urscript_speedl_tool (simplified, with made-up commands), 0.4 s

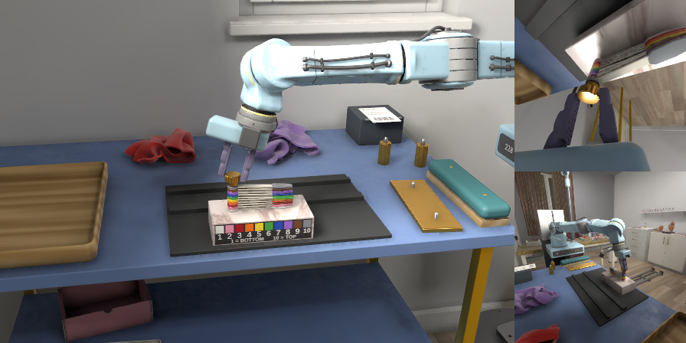R -24 419 929, -25 96 -12, 96 23 -16, 28. Camera 547, 0 41 91, 100 -1 0

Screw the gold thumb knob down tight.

speedl(in_tool([-0.018, -0.006, -0.001, 0.00, -0.11, 1.54]), a=5)
rq_move(166)
